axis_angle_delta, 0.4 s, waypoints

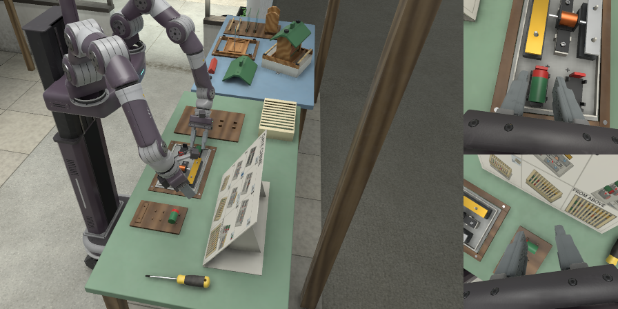R 461 -409 198, 32 28 -91, 65 -76 -1, 41. L 400 -25 52, -1 -62 -79, -100 2 1, 38. Base. Camera 701 -1195 1074, -10 74 -66, 98 17 5

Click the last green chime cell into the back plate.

right position: -1.8 3.5 -2.1; rotation: 0.07 0.03 -1.00 38.8
left position: 1.1 4.2 5.9; rotation: 0.99 -0.05 0.14 7.6
base: 0.0 -0.1 0.0
